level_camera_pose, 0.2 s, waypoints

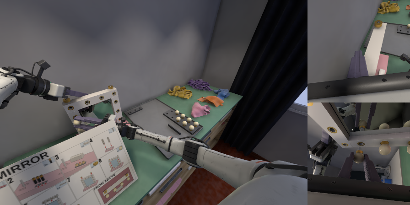R -357 350 370, -96 -27 0, -26 94 -23, 30. L -370 278 499, 30 61 73, 92 0 -38, 0. Base. Head -30 33. Camera 567, 0 55 84, 100 0 0
R411588342404473500474594477030 L407570375530561573592500462000 B500500500 E500500

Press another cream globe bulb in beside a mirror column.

R411588342404473500474594476000 L408572374531562572592499461000
